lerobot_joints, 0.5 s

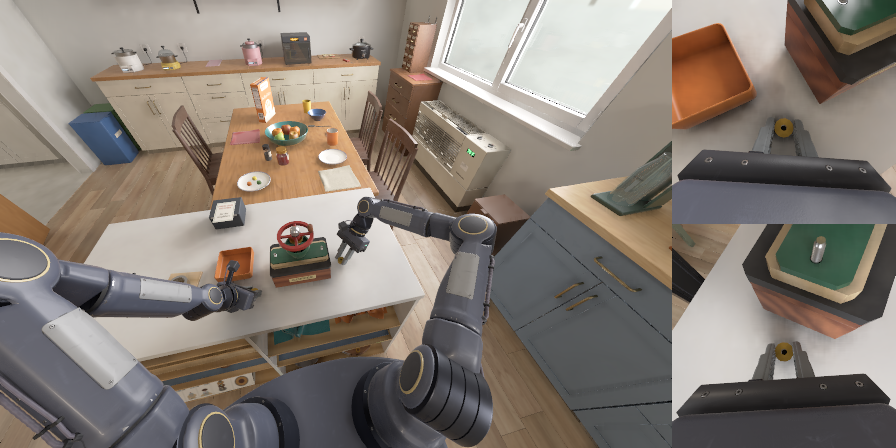R joints 36 71 55 77 -43 73 -95, 507 -140 19, -26 49 -83, 88 47 0, 24. L joints 17 38 6 128 -10 -13 -41, 444 176 20, 47 -30 -83, -55 -84 0, 27. Torso joints 507. Base. Camera 51 -17 720, 66 -15 -73, -22 -98 0
{"right_j1.pos": 36.4, "right_j2.pos": 71.0, "right_j3.pos": 54.7, "right_j4.pos": 76.9, "right_j5.pos": -43.2, "right_j6.pos": 72.6, "right_j7.pos": -94.5, "right_grip.pos": 22, "left_j1.pos": 17.2, "left_j2.pos": 37.7, "left_j3.pos": 6.3, "left_j4.pos": 128.1, "left_j5.pos": -9.6, "left_j6.pos": -13.3, "left_j7.pos": -41.4, "left_grip.pos": 24, "t1.pos": 507.1, "forward.pos": 0.0, "left.pos": 0.0, "turn_left.pos": 0.0}

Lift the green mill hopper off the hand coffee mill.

{"right_j1.pos": 36.3, "right_j2.pos": 70.6, "right_j3.pos": 54.9, "right_j4.pos": 76.4, "right_j5.pos": -42.8, "right_j6.pos": 73.4, "right_j7.pos": -94.8, "right_grip.pos": 38, "left_j1.pos": 17.5, "left_j2.pos": 36.4, "left_j3.pos": 6.7, "left_j4.pos": 128.8, "left_j5.pos": -9.8, "left_j6.pos": -12.6, "left_j7.pos": -41.3, "left_grip.pos": 38, "t1.pos": 507.0, "forward.pos": 0.1, "left.pos": 0.1, "turn_left.pos": 0.0}
